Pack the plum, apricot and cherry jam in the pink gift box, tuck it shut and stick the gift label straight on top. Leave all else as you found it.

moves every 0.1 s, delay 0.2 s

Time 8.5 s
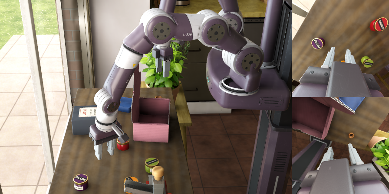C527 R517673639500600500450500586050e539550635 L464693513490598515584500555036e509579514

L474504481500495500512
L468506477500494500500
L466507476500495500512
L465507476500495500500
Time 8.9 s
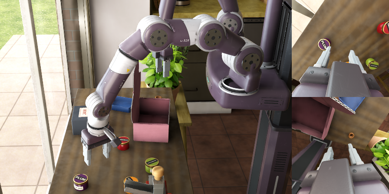C527 R517673638500600500450500586050e540550635 L455695507489598514581500559060e506586511

L468506478500495500500
L481503486500496500500
L494500495
hold
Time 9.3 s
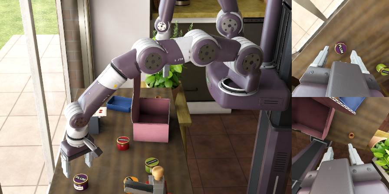C527 R517673638500600500450500586050e540550635 L442697498490599514577499564072e503601507

hold
hold
hold
L505516504499500501500
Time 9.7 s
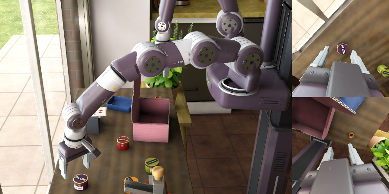C527 R517673638500600500450500586050e540550635 L442697498489598514576499565072e503601507

L510532507
L509535507
L505527503500500500489
L502516501
